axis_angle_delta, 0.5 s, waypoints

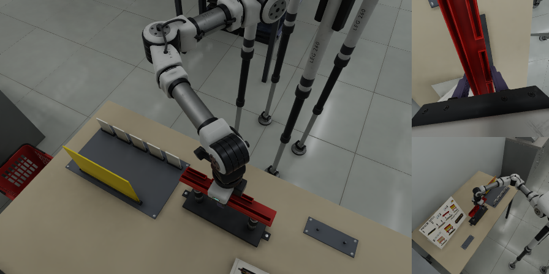R 687 316 162, 1 0 -100, -93 -36 -1, 43. Base. Camera 882 501 869, -33 -43 -84, -76 64 -3

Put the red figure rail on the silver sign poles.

position: 0.0 0.0 -2.4; rotation: 0.07 -1.00 -0.01 0.1; gripper: 3.0
base: 0.0 0.0 0.0
